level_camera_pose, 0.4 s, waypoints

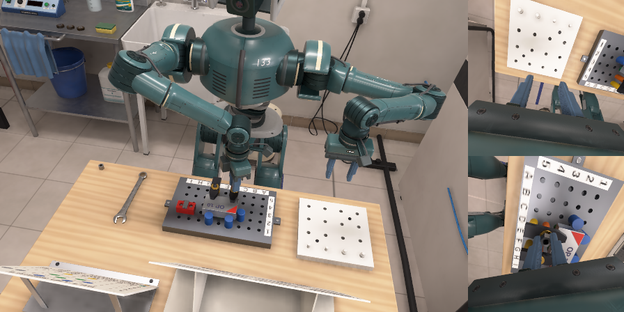R 39 788 715, -1 100 -1, 32 -1 -95, 16. L 318 688 673, 0 100 0, -99 0 15, 46. Base. Camera 874, 3 68 73, 100 -5 0
R510697429499600499532499405016 L580672418500600500401500515046 B500500500

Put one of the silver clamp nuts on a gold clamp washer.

R510697429499600499531499405026 L580672418500600500401500514046
